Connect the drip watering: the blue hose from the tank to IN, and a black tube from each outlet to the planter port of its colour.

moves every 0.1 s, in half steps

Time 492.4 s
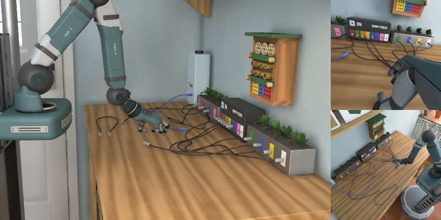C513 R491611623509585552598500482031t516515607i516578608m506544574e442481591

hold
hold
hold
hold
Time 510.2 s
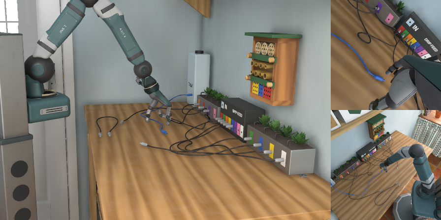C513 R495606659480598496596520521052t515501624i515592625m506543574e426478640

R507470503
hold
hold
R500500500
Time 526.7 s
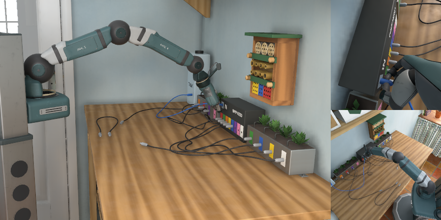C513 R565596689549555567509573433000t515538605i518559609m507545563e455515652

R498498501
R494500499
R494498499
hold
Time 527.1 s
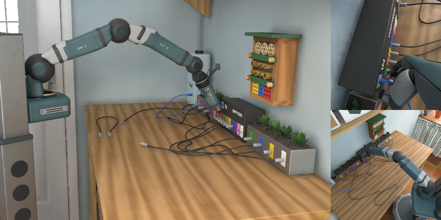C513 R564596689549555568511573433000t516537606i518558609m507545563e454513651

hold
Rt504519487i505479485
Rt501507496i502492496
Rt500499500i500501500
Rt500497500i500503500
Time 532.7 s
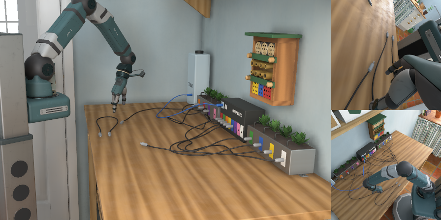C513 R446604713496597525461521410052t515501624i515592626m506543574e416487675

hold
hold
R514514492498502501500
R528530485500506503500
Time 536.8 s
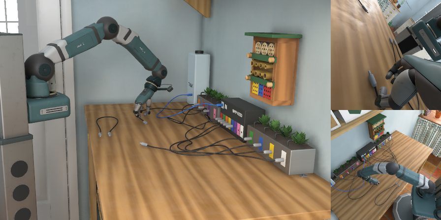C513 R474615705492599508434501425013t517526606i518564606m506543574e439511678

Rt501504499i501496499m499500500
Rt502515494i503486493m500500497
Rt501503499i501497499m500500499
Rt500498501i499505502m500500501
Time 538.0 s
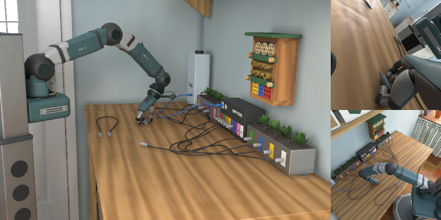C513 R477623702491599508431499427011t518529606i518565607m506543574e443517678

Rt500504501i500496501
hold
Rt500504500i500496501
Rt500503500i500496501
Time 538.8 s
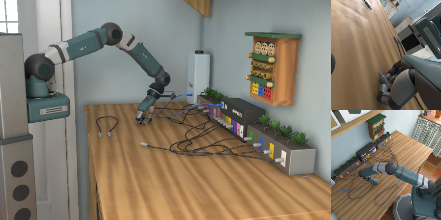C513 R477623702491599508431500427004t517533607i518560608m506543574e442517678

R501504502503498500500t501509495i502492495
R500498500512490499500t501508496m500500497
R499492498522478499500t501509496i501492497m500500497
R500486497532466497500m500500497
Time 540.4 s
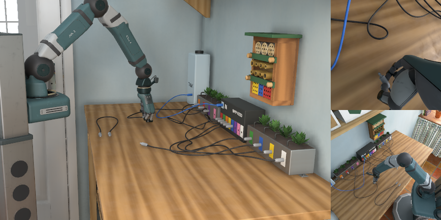C513 R477616703470580552544560433001t518535606i519558607m506545563e430488662

R502504499511442470500
R500506500507442468500
R501510502505442467500
R501512502502444464500
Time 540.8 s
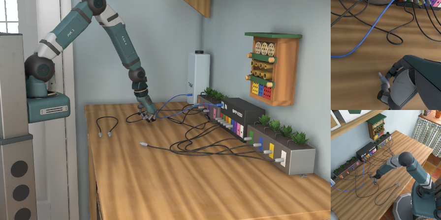C513 R477618702468585543582547468001t518535606i519557608m506545563e428486660

R501512502499444464500
R500512500496446464500
R500514500495446462500
R501516502492450461500
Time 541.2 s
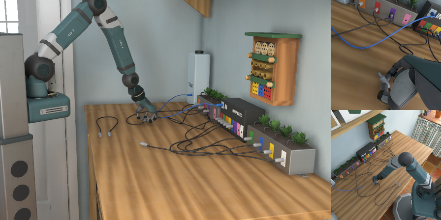C513 R478621702477593529597523504001t518535606i519557608m506545563e429487661

R500516503492456464500
R500514503493466470500
R498510501494476477500
R499508498496486488500
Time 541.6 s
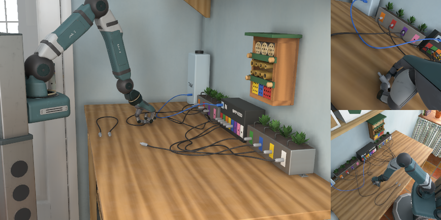C513 R479623702492598520596502529001t519535606i519558608m506545563e431489663

hold
R500506500500500500500
hold
R498506501501502502500t500509497
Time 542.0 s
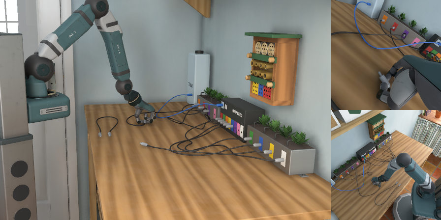C513 R479623701494598519595500531001t519535605i519558607m506545563e431489663

R498506501508510501500t499507498i501493496
R500506500520522503500t499505499i501494497
R499506498531534505500t499504499i501495497
R499508498540540504500t500503500i501495498
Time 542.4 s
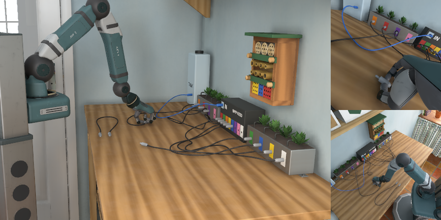C513 R479623702497594535599498515002t518535606i519557607m506545563e432491663

R497506500547542501500i501496498
R497508500553540499500
R499508498555536495500t500502500m500500501
R499508498553530491500i500497498
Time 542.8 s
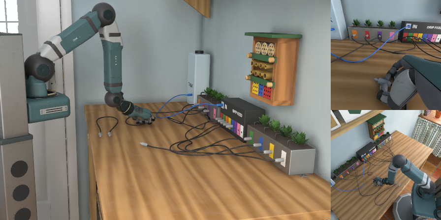C513 R479623703510578562599495490002t519535606i519558607m506545563e437498666

R500508500546522492500m500499502
R500508500535516494500
R500506500523510498500t499503499i501497499
Rm500500502
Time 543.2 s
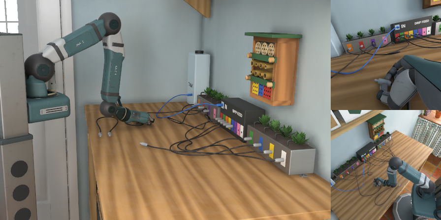C513 R479622703522559578597495477002t519534606i519558607m506544564e442507669

hold
Ri500497499
Rt499504498i500496498
Rt500512494i502489494m500500502
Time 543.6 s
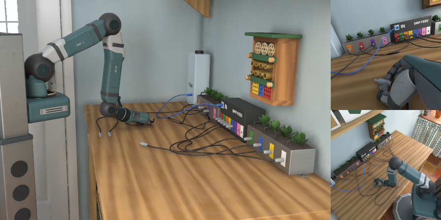C513 R479622703522559578597495477001t519535606i518558607m506544565e443507669

Rt501520488i504481488
Rt503526482i505477482m500500501
Rm500501499
Ri505476482m500501498
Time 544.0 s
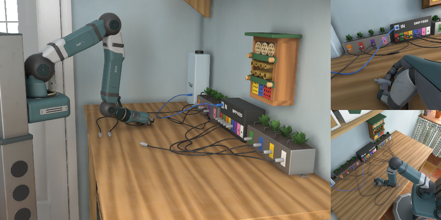C513 R479622703522559578597495476000t519535606i519557608m506544565e443507669

R501504502
R504486499
R509462496501504504500
R532444479504512512500t503526481i506475481
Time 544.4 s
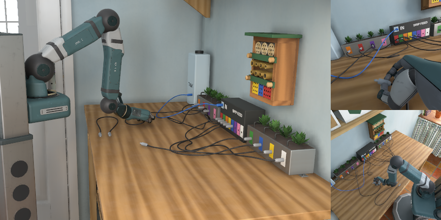C513 R481617702522559577597497475000t518536606i518557608m506545563e441503667

R554442459507522520500
R574450445509530526500
R583462438510534527500
R589476431510534527500
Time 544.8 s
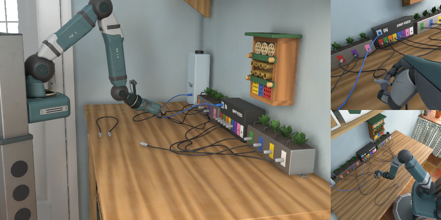C513 R496608691528559576588516455000t518536607i518557609m506545563e436490656

R591488427509534526500
R592498426509534526500
R592502426510534527500
R591504427510534525500
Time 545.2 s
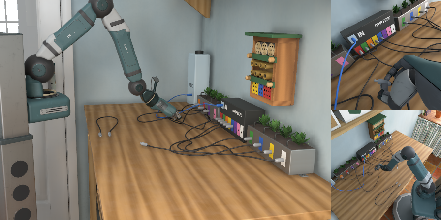C513 R515607677535559572569535437000t518536607i518557609m506545563e437489647

R590504426510534525500
R591504425510534525500
R591502425512534523500
R591502425511534522500
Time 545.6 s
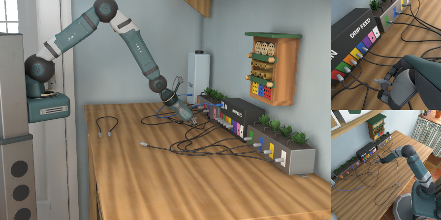C513 R532608665541560568548549427000t518536607i518557609m506545563e443493641

R591504427511534522500
R589506431511530522500
R587508440508528519500
R580514457507520513500
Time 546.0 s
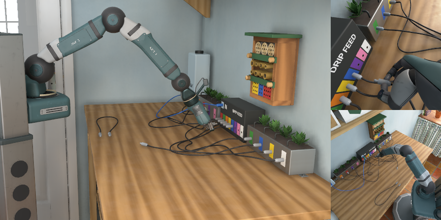C513 R553610650547562562521561424000t518536607i518557609m506545563e451502635

R571520479503512508500
R561522496
R550522504500500500500
R529514506
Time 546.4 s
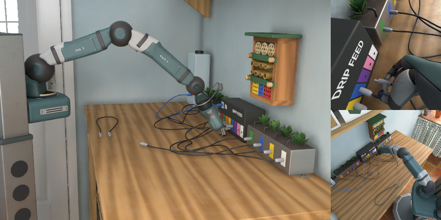C513 R564614649547563562517562424000t518536607i518557609m506545563e458515635

R511506502
hold
hold
R506496501506510498500
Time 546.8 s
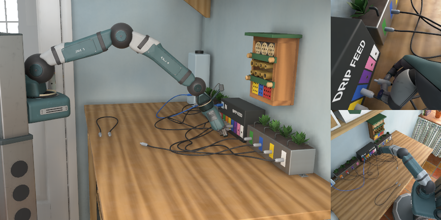C513 R565615649547563562517562424000t518536607i518557609m506545563e459517635

R510492503510518497500
R513494505508514497500
R512498503
R511500502
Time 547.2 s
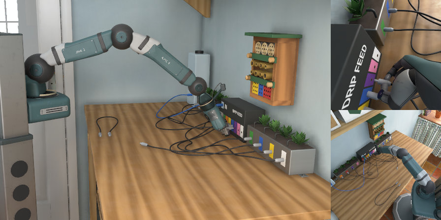C513 R568614650554559561512566426000t518536607i518557609m506545563e459518635

R506500501500500500500
hold
hold
R504500502
R507500503
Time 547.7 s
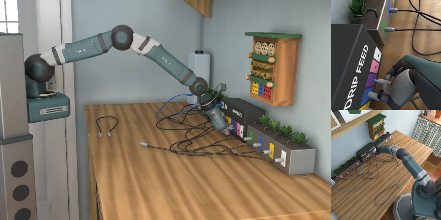C513 R569613650554559561512566426000t518536607i518557609m506545563e459519636

R508502501
R508500501
R507500503
R507498503
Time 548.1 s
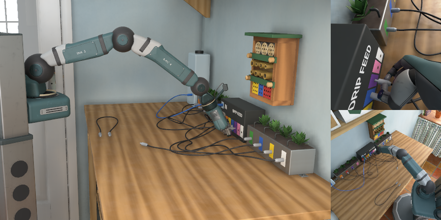C513 R570614651553559561512566426000t518536607i518557609m506545563e460521636

R507498503
hold
hold
R511496505
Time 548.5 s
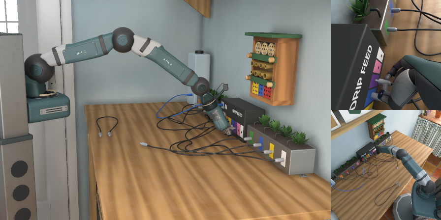C513 R571614651553559561512566426000t517536606i518557609m506545563e460521636

R517494510
R524492512
R525492514
R527490513
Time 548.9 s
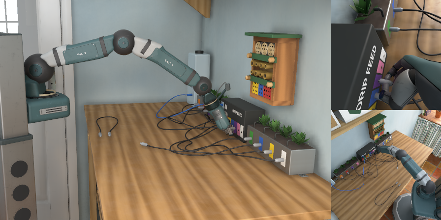C513 R573613652553559561511566426000t515537605i518558609m506545563e461524636

R525492511
R524490510500498497500
Rt507524483i506474478m500500499
hold
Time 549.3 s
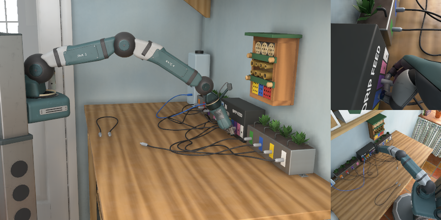C513 R574613652553559561511566426000t514538605i518559609m506545563e462526636

hold
R509494506
R505496504
R501498502
R497500500499498498500
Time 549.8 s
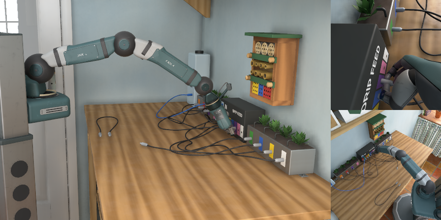C513 R574613652553559561511566426000t514538605i518559609m506545562e461525636

hold
hold
Rt504519488i504479485
Rt501507497i501492496
R498498501t500499500i500501500
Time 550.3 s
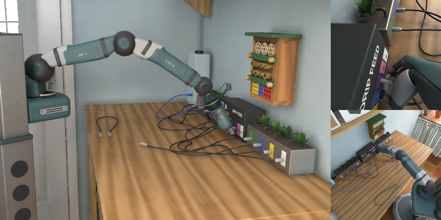C513 R574613652553559561512566426000t515537605i518559609m506545562e461524636

Rt500497500i500503500
Rt500494501i500505500
R500500500t499483501i498516498m500499505
Rt499479503i497523498m500498507
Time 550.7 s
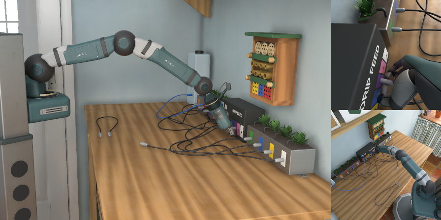C513 R574613652553559561512566426015t515527606i517569609m506544565e461524636

Rt500484502i497517499m500499508
Ri499506500m500500506
Ri500499501m500500506
Rt501499500m500501506
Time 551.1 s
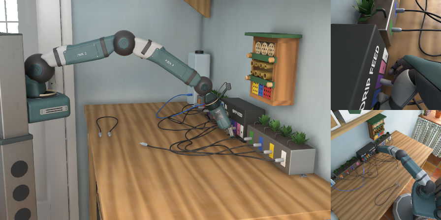C513 R574613652553559561512566426032t515515608i516581609m506543571e461524636

hold
Rm500501505
Rm500501504
R499500498
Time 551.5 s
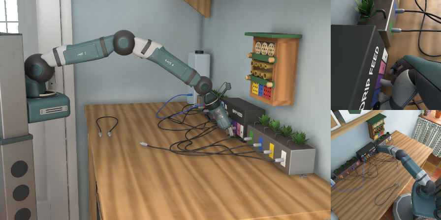C513 R573613652553559561512566426032t516514608i516580609m506543574e461524636

R487490489500502500500
R476478480500504500500
R459466478m500500499
R447462481500502500500m500500498
